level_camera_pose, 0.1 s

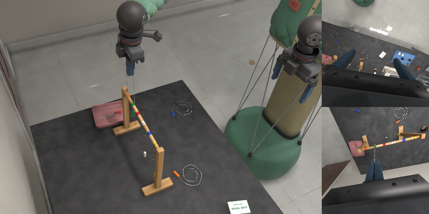R -71 731 824, -5 100 -2, 44 0 -90, 1. L 434 696 736, 0 100 0, 50 0 -86, 110. Camera 1145, 3 74 67, 100 -4 0
R482683456495600498544500410001 L609674434500600500550500414110

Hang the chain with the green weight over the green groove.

R482693456495600497544500410000
